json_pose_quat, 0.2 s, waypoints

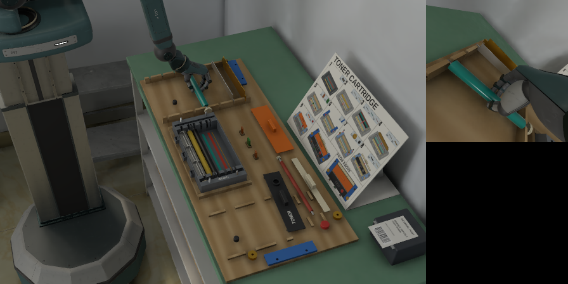R 46 548 38, 0 0 -100, 0 100 0, 18, tips 15 30 124, 24 63 125, 6 63 124. Base. Camera 1593 41 1386, -66 24 -71, 35 94 0
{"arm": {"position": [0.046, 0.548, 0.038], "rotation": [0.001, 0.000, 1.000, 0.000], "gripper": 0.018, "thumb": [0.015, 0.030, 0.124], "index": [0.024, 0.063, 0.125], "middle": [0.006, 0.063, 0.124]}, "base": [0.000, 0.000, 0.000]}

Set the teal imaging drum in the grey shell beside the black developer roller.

{"arm": {"position": [0.046, 0.548, 0.046], "rotation": [0.002, 0.000, 1.000, 0.000], "gripper": 0.003, "thumb": [0.017, 0.054, 0.115], "index": [0.022, 0.051, 0.121], "middle": [0.005, 0.053, 0.120]}}
